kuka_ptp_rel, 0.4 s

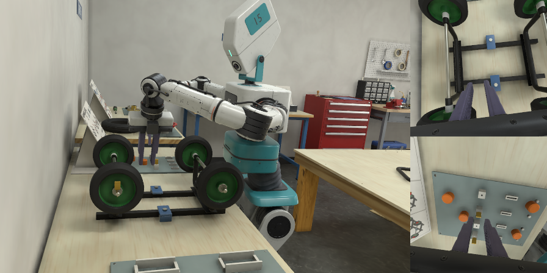R joints 107 69 -111 101 111 -76 -68, 435 -311 96, -3 31 -95, -99 -10 0, 27. L joints 97 63 -83 92 108 -93 -50, 479 307 194, 4 -30 -95, -99 -15 0, 27. Torso joints 348. Base. Camera 507 1423 533, -18 -96 -22, -98 17 8

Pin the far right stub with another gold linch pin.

R: PTP_REL {A1 -4.70, A2 -0.73, A3 -0.80, A4 -0.34, A5 -2.05, A6 4.88, A7 -0.80}
